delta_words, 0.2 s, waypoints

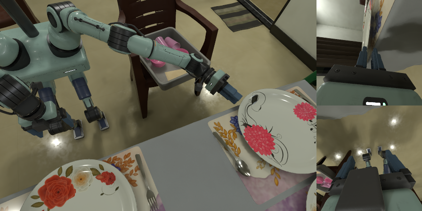R -349 579 237, 0 100 0, -92 0 -39, 94. L 317 571 362, 71 12 -69, -9 99 9, 17. Camera 1333, 2 87 50, 100 -2 0

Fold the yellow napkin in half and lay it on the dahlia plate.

R right 0 L right 11 near 11 tipaway 0
